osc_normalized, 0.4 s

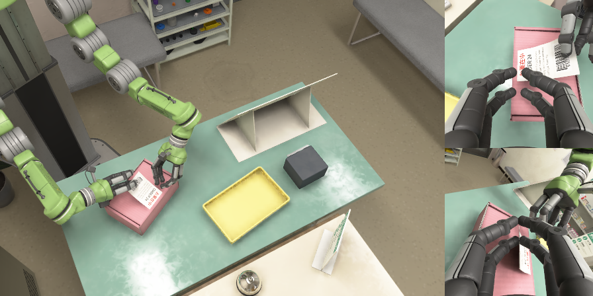R 548 -18 996, 14 94 -32, 72 12 68, 0, tips 18 -7 146, 18 6 146, -18 7 146, -18 -6 146. L 632 49 978, 11 -63 -76, -98 -17 0, 6, tips 19 11 147, 18 -11 147, -18 -11 147, -18 11 147. Base. Camera 1200 -339 2266, -33 41 -85, 75 66 3

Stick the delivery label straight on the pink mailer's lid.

[-0.046, -0.014, -0.137, -0.006, 0.021, -0.002, 1.00, 0.000, 0.000, 0.000, 0.000, 0.000, 0.000, 0.000, 0.000, 0.000, 0.000, 0.000, 0.000, -0.025, -0.238, -0.053, 0.000, 0.000, 0.000, 0.90, 0.000, 0.000, 0.000, 0.000, 0.000, 0.000, 0.000, 0.000, 0.000, 0.000, 0.000, 0.000, 0.000, 0.000, 0.000]
